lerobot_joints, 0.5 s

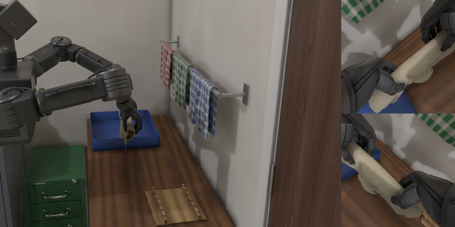R joints 104 8 -109 97 79 -63 95, 474 92 168, -26 13 -96, 96 6 -26, 12, tips 13 28 103, 18 52 105, 3 52 104, -10 50 103, -23 51 92. L joints 114 61 -123 114 85 -52 47, 483 223 170, -27 -10 -96, -95 19 25, 16, tips 13 -27 104, 18 -56 105, 3 -54 104, -11 -51 102, -23 -54 92. Torso joints 702. Base. Camera 205 -1436 781, 26 91 -33, 96 -27 2
{"right_j1.pos": 104.3, "right_j2.pos": 7.8, "right_j3.pos": -109.5, "right_j4.pos": 97.2, "right_j5.pos": 78.8, "right_j6.pos": -62.8, "right_j7.pos": 94.8, "right_grip.pos": 15, "right_thumb_x.pos": 13.1, "right_thumb_y.pos": 27.6, "right_thumb_z.pos": 103.4, "right_index_x.pos": 18.0, "right_index_y.pos": 52.2, "right_index_z.pos": 105.0, "right_middle_x.pos": 3.5, "right_middle_y.pos": 52.3, "right_middle_z.pos": 103.9, "right_ring_x.pos": -10.4, "right_ring_y.pos": 50.2, "right_ring_z.pos": 102.7, "right_little_x.pos": -23.3, "right_little_y.pos": 51.5, "right_little_z.pos": 92.2, "left_j1.pos": 114.3, "left_j2.pos": 60.7, "left_j3.pos": -123.4, "left_j4.pos": 114.5, "left_j5.pos": 85.4, "left_j6.pos": -52.4, "left_j7.pos": 46.9, "left_grip.pos": 20, "left_thumb_x.pos": 13.1, "left_thumb_y.pos": -26.8, "left_thumb_z.pos": 103.9, "left_index_x.pos": 17.8, "left_index_y.pos": -56.2, "left_index_z.pos": 105.4, "left_middle_x.pos": 3.0, "left_middle_y.pos": -54.2, "left_middle_z.pos": 104.3, "left_ring_x.pos": -10.5, "left_ring_y.pos": -50.5, "left_ring_z.pos": 102.3, "left_little_x.pos": -23.3, "left_little_y.pos": -53.5, "left_little_z.pos": 92.2, "t1.pos": 702.0, "forward.pos": 0.0, "left.pos": 0.0, "turn_left.pos": 0.0}

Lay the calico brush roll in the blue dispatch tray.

{"right_j1.pos": 104.3, "right_j2.pos": 7.7, "right_j3.pos": -109.4, "right_j4.pos": 97.1, "right_j5.pos": 78.8, "right_j6.pos": -62.8, "right_j7.pos": 94.9, "right_grip.pos": 1, "right_thumb_x.pos": 13.8, "right_thumb_y.pos": 35.9, "right_thumb_z.pos": 100.9, "right_index_x.pos": 17.7, "right_index_y.pos": 47.2, "right_index_z.pos": 103.7, "right_middle_x.pos": 3.5, "right_middle_y.pos": 52.0, "right_middle_z.pos": 103.7, "right_ring_x.pos": -10.3, "right_ring_y.pos": 48.9, "right_ring_z.pos": 102.4, "right_little_x.pos": -23.2, "right_little_y.pos": 50.4, "right_little_z.pos": 92.0, "left_j1.pos": 114.4, "left_j2.pos": 60.8, "left_j3.pos": -123.4, "left_j4.pos": 114.5, "left_j5.pos": 85.3, "left_j6.pos": -52.4, "left_j7.pos": 46.9, "left_grip.pos": 1, "left_thumb_x.pos": 13.7, "left_thumb_y.pos": -36.1, "left_thumb_z.pos": 101.5, "left_index_x.pos": 17.3, "left_index_y.pos": -50.0, "left_index_z.pos": 103.3, "left_middle_x.pos": 3.0, "left_middle_y.pos": -52.9, "left_middle_z.pos": 103.7, "left_ring_x.pos": -10.6, "left_ring_y.pos": -50.7, "left_ring_z.pos": 102.3, "left_little_x.pos": -23.1, "left_little_y.pos": -52.2, "left_little_z.pos": 92.0, "t1.pos": 702.0, "forward.pos": 0.0, "left.pos": 0.0, "turn_left.pos": 0.0}
